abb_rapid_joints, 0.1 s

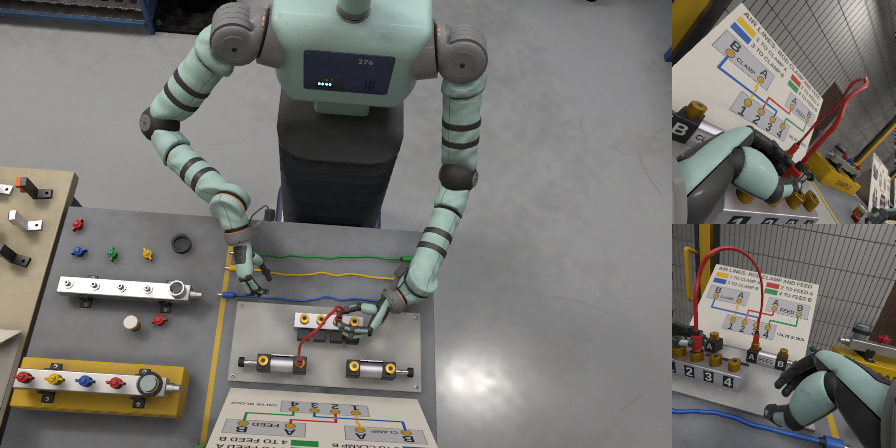R joints 17 44 -33 116 31 -56 93, 475 -150 928, 25 54 -80, 97 -20 17, 21, tips 13 23 104, 18 56 106, 3 56 105. L joints 27 15 -22 68 129 -37 0, 545 26 934, 0 -100 -3, -100 0 0, 11, tips 13 -26 104, 17 -50 106, 3 -50 105. Torso joints 320. Base. Camera 859 -43 2120, -42 4 -91, -5 100 6
T_ROB_R: MoveAbsJ [17.3,43.7,-33.1,116.5,30.6,-56.3,92.6], vmax, fine, tool0;
T_ROB_R: g_MoveTo 21.0;
T_ROB_R: Set_thumb [12.9,22.5,104.3];
T_ROB_R: Set_index [17.9,56.4,105.6];
T_ROB_R: Set_middle [3.3,56.0,105.1];
T_ROB_L: MoveAbsJ [26.7,15.3,-22.1,68.0,129.4,-37.0,-0.4], vmax, fine, tool0;
T_ROB_L: g_MoveTo 11.0;
T_ROB_L: Set_thumb [12.6,-26.4,104.4];
T_ROB_L: Set_index [17.1,-49.6,105.7];
T_ROB_L: Set_middle [3.2,-50.3,104.7];
Set_torso [320.0];
Set_base [0.0,0.0,0.0];

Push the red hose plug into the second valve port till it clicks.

T_ROB_R: MoveAbsJ [17.2,43.7,-33.1,116.6,30.6,-56.3,92.7], vmax, fine, tool0;
T_ROB_R: g_MoveTo 20.9;
T_ROB_R: Set_thumb [12.7,22.6,104.3];
T_ROB_R: Set_index [17.9,56.7,105.6];
T_ROB_R: Set_middle [3.3,56.4,105.1];
T_ROB_L: MoveAbsJ [26.8,15.9,-22.9,69.0,128.5,-35.9,0.5], vmax, fine, tool0;
T_ROB_L: g_MoveTo 12.2;
T_ROB_L: Set_thumb [12.9,-25.6,104.4];
T_ROB_L: Set_index [16.9,-50.3,105.7];
T_ROB_L: Set_middle [2.9,-51.1,104.7];
Set_base [-0.1,-0.1,0.0];
